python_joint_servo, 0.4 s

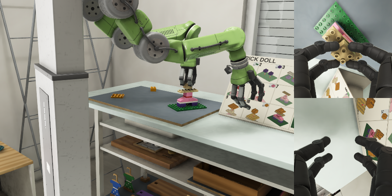R joints 10 -23 49 74 153 92 146, 523 -277 122, 40 -7 -92, 92 -4 40, 44, tips 18 -30 147, 18 30 146, -18 30 146, -18 -30 146. L joints -17 -1 38 65 135 127 10, 496 71 116, 0 0 -100, 78 62 0, 13, tips 18 15 131, 18 -14 130, -18 -13 131, -18 13 131. Torso joints 790. Base. Camera -381 -1041 416, 49 83 -25, 86 -50 2
right.servo_j([0.178, -0.400, 0.856, 1.300, 2.667, 1.602, 2.544])
right.gripper.move(0.044)
right.move_thumb(0.018, -0.030, 0.147)
right.move_index(0.018, 0.030, 0.146)
right.move_middle(-0.018, 0.030, 0.146)
right.move_ring(-0.018, -0.030, 0.146)
left.servo_j([-0.296, -0.019, 0.658, 1.138, 2.352, 2.219, 0.177])
left.gripper.move(0.013)
left.move_thumb(0.018, 0.015, 0.131)
left.move_index(0.018, -0.014, 0.130)
left.move_middle(-0.018, -0.013, 0.131)
left.move_ring(-0.018, 0.013, 0.131)
torso.move(0.790)
base.move(0.000, 0.000, 0.000)

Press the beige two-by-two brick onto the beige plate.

left.servo_j([-0.292, -0.007, 0.631, 1.141, 2.379, 2.187, 0.232])
left.gripper.move(0.000)
left.move_thumb(0.018, 0.007, 0.126)
left.move_index(0.018, 0.000, 0.123)
left.move_middle(-0.018, 0.002, 0.121)
left.move_ring(-0.018, -0.001, 0.123)
